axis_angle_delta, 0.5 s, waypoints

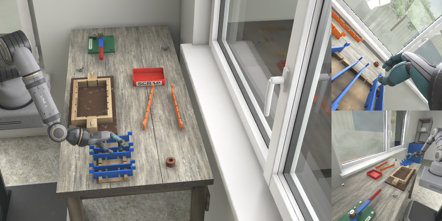R 443 -326 93, 50 0 -86, 86 1 50, 24, tips 13 21 104, 20 57 105, 6 59 105. Base. Camera 456 -1519 1151, 11 79 -60, 99 -13 1

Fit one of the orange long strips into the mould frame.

position: 8.3 10.2 0.1; rotation: 0.00 1.00 -0.08 7.6; gripper: 0.7; thumb: 0.0 0.8 -0.2; index: 0.0 -0.5 0.0; middle: 0.0 -0.6 -0.2
base: 0.0 0.0 0.0
